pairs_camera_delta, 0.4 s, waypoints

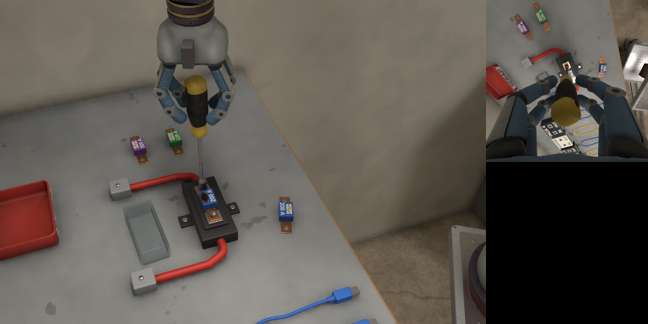R -66 -81 796, 0 71 70, 100 5 -5, 26, tips 18 -22 147, 18 21 147, -18 22 147, -18 -21 147. Base. Camera 715, 0 -71 -70

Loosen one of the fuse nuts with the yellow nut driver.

position x=+0 y=+1 z=+0 rotation rx=+0.0 ry=+0.1 rz=+0.0 grip=-10 thumb thumb_x=+0 thumb_y=+6 thumb_z=+0 index index_x=+0 index_y=-5 index_z=+0 middle middle_x=+0 middle_y=-5 middle_z=+0 ring ring_x=+0 ring_y=+5 ring_z=+0 | base forward=+0 left=+0 turn_left=+0.0
